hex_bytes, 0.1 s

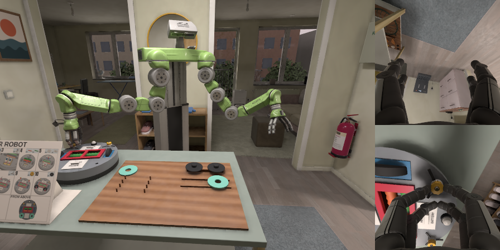R -632 412 945, 0 100 0, -22 0 97, 20, tips 18 -19 146, 18 18 146, -18 7 142, -18 -7 142. L 621 433 1154, 13 90 -42, 96 0 29, 126, tips 18 74 147, 18 -74 147, -18 -74 147, -18 74 147. Base. Camera 506, 0 31 95, 100 1 0

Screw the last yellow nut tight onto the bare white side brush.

80B7D58038017FFA82F41800800800800800800800800800800800800800800800800800800000800800800800800800800800800800800800800800800
